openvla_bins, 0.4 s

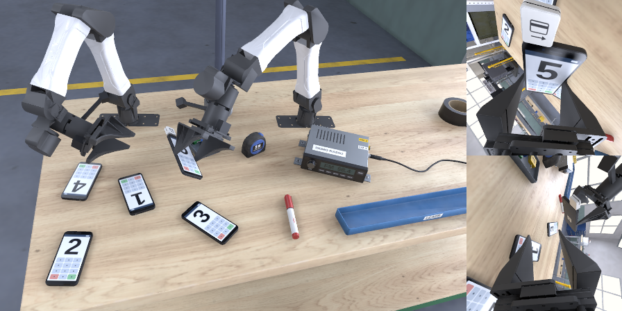R -284 -43 1020, 87 45 19, 45 -59 -67, 50. L -119 -5 964, -41 91 4, 64 26 72, 67. Camera 765, 6 -75 -66

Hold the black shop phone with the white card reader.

190 119 126 141 150 100 170 150 125 122 114 87 169 194
